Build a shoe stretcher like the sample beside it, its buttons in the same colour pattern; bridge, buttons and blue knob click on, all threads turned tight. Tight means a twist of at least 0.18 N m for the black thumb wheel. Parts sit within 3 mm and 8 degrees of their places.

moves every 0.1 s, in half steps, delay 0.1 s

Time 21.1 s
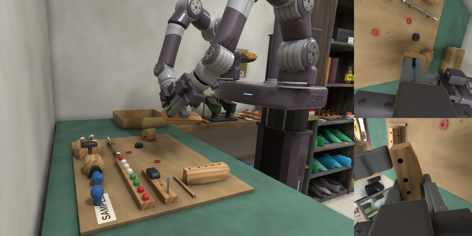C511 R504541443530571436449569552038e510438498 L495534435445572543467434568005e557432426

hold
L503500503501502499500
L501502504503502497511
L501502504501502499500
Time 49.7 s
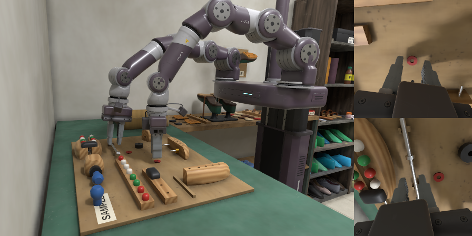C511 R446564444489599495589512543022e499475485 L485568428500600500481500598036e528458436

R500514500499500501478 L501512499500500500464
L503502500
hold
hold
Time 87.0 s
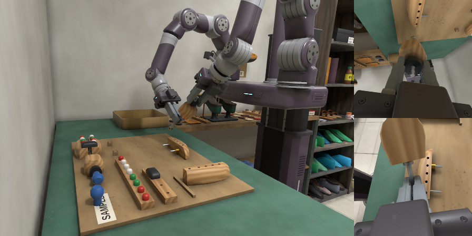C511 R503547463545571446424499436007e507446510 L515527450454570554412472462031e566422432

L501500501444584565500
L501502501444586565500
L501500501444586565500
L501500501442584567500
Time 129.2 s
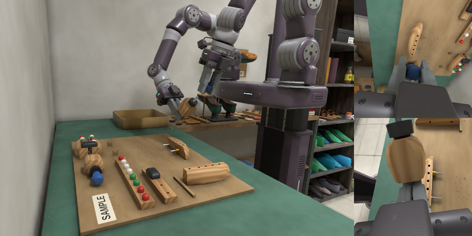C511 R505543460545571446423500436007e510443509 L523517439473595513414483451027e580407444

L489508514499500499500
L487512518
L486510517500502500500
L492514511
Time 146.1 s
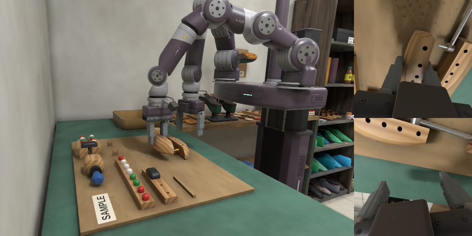C511 R514560473500600500421500561094e528437491 L484565445501600500589499545037e528453448

R528508472499424499500
R525510472499424499500
R524514473500426500500 L503498500
R523518474500426500500
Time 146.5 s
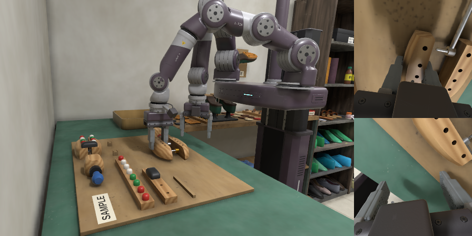C511 R520562467500600500400500509094e531439486 L485569447500600500591500541037e527455448

R520520480500430500500
R514526486499450499500 L501498501
R510532493499478499500
R506526497
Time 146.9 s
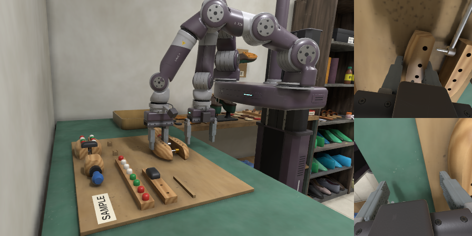C511 R524567462500600500408500462094e534444482 L485569446500600500591500541037e527455448

R503510500499500501500
R501500501
hold
R501498501500500500500
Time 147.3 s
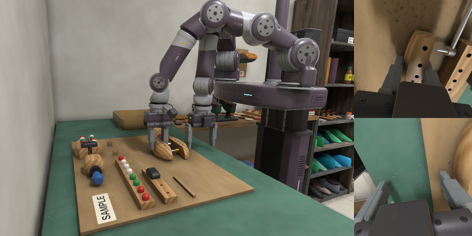C511 R524571462500600500409500459094e533447480 L485569447500600500591500541037e527455448

hold
hold
R500498500
R494498497 L504498501
R490498496
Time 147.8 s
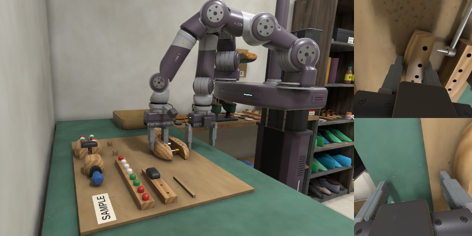C511 R524571462500600500409500459094e533447480 L485569447500600500591500541037e527455448

R492498497 L503498503
hold
L501498501
hold
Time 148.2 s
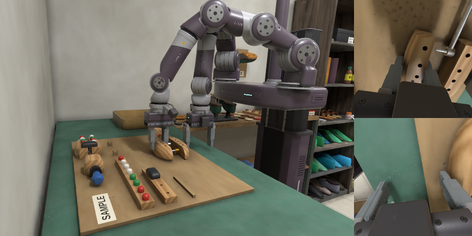C511 R522571461500600500409500459094e532447480 L485569447500600500591500541037e527455448

R504498501499502499500
R504498501490502496500
R503498500484500493500
R501496501480500492500
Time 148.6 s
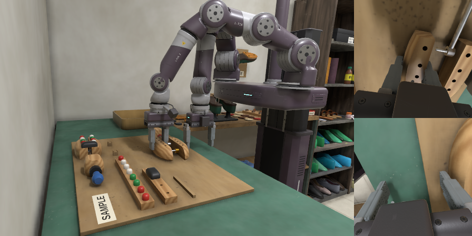C511 R523571461502600495408500460094e532447481 L485569447500600500591500541037e527455448

R501494501477500492500
R501496501 L506500503500502503500
R501500501494500497500 L507502504499502504500
R499500499 L508504503499500504500
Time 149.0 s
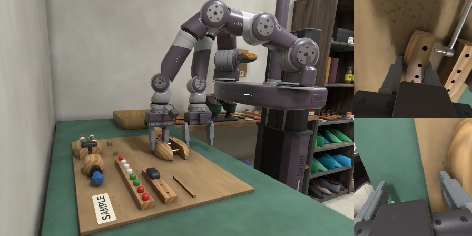C511 R523570461507598484408500460094e533449492 L486569447499600500592501540037e527455448

R494500497 L508504503499500504500
L508500503
L510500504
L514500506
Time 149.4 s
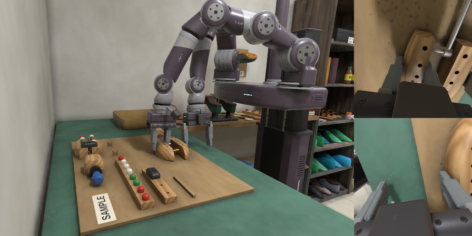C511 R522570460508598483408500460094e532449492 L487570447496600499592504540037e528454449

L516500507
L513500504
hold
hold
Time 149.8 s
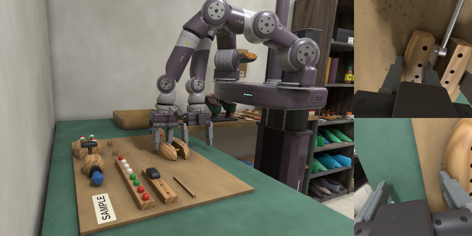C511 R522570461508598483408500460094e532449492 L489570448496600499592504540037e528453450

hold
R503498500 L510500504500502500500
R504498499501502501500 L518500507
L524500510
L523500508
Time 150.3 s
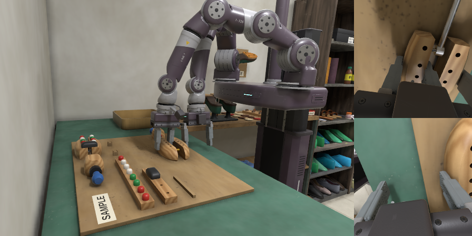C511 R522570461507598484408500460094e532449492 L490570449496600499592504539037e529452450

R499498499 L518500507
R494498497 L514500506
R494498497 L510500504
hold
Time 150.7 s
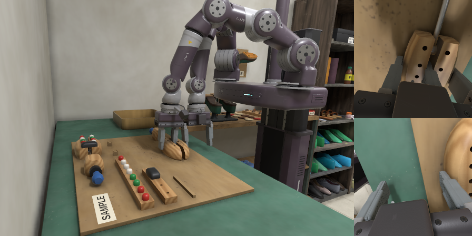C511 R522570460507598484408501461093e532449491 L493570450496600499592505539037e530451451

hold
R501498499 L504500501
R507498501 L501502499501500499510
R508498503 L499500499501500499504
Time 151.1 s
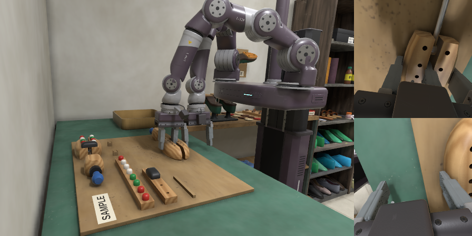C511 R522570460507598484408501461094e532449491 L493570450496600499592504539037e530451451

R510496504
R508486503 L500488500
R504472501 L500474500
R501454501 L503460500
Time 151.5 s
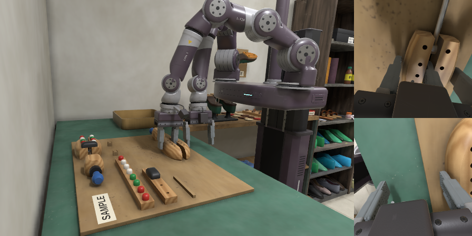C511 R523568461507598484408500461094e533448492 L493569450496600500592503539041e530451450

R499444504497502500500 L503448497499496501500
R486440520490508499500 L501438476500482500500
R469444540480514497500 L496436451501466499529
R452462557472520494500 L493460428503446497500
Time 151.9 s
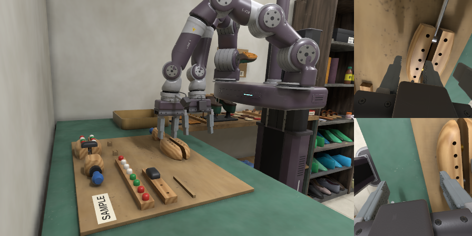C511 R521557463507597479407499465094e535439498 L493557447496600499588504547041e534443449

R441484568466524494500e499516600 L490488417501430499500e500500472
R437496572466524494500e483520582 L488506410501422499500e497508472
R438498571467524493500e466516562 L488510407504424499500
R441502568466522492500e446520554 L488510404504422499500
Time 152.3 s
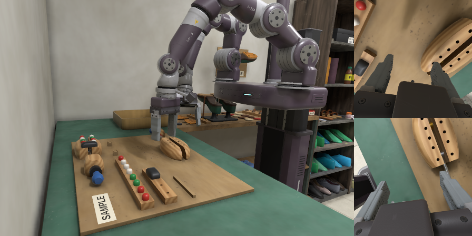C511 R508553478506589455402496481094e535440519 L490555429498600499555502584070e535442439

R446508562469520492500e435526551 L491508407501422499500
R459514550476516493500e442530541 L491508410499422499500
R476514533484510496500e465528527 L490510411499424499500e500520475
R492510514 L490512414500426500500e494542452
